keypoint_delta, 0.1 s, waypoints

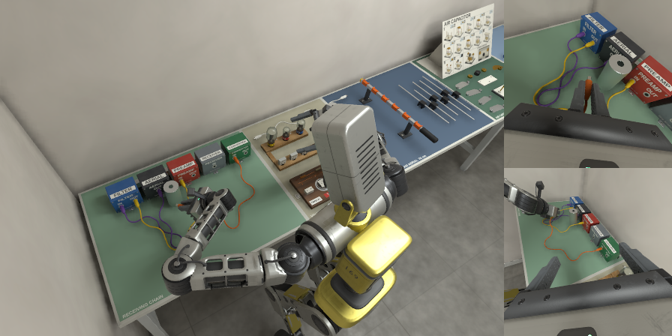R 168 853 814, -88 47 4, -14 -35 92, 110. L -241 1043 636, -77 59 25, 31 0 95, 13. Base. Camera 1156, 1 79 61, 100 -1 0

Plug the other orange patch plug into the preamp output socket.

R501499501 L508495550527500538523501567 B501500500
